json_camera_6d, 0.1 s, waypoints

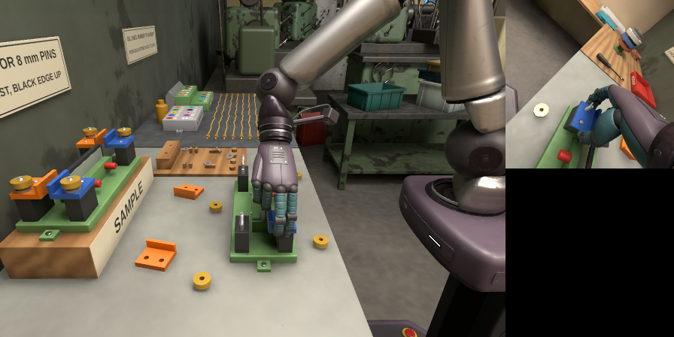R 50 90 568, -5 90 44, 2 44 -90, 54, tips 15 11 125, 24 80 126, 6 80 125, -10 43 56, -22 42 51. Base. Camera 408, 1 -90 -44
{"arm": {"position": [0.050, 0.090, 0.568], "rotation": [0.999, 0.035, 0.036, 0.016, 0.440, -0.898], "gripper": 0.054, "thumb": [0.015, 0.011, 0.125], "index": [0.024, 0.080, 0.126], "middle": [0.006, 0.080, 0.125], "ring": [-0.010, 0.043, 0.056], "little": [-0.022, 0.042, 0.051]}, "base": [0.000, 0.000, 0.000]}

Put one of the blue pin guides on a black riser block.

{"arm": {"position": [0.051, 0.091, 0.569], "rotation": [0.999, 0.028, 0.032, 0.016, 0.443, -0.897], "gripper": 0.059, "thumb": [0.015, 0.007, 0.124], "index": [0.024, 0.084, 0.126], "middle": [0.006, 0.084, 0.125], "ring": [-0.010, 0.043, 0.056], "little": [-0.021, 0.042, 0.051]}, "base": [0.000, 0.000, 0.000]}
